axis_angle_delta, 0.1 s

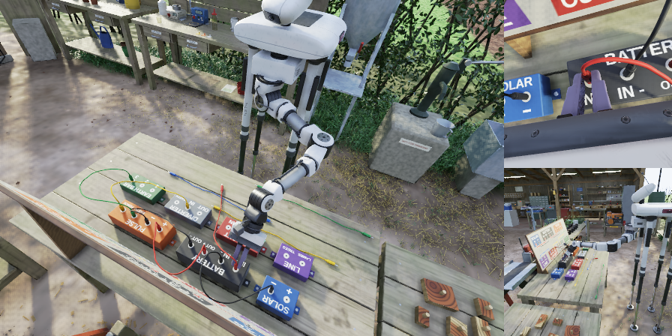R 920 201 105, 67 -1 -75, -1 -100 0, 11. Base. Camera 1208 311 854, -67 -24 -71, -42 90 9

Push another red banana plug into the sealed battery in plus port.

position: 0.0 0.0 -0.4; rotation: -0.24 -0.39 -0.89 0.1; gripper: 0.0
base: 0.0 0.0 0.0
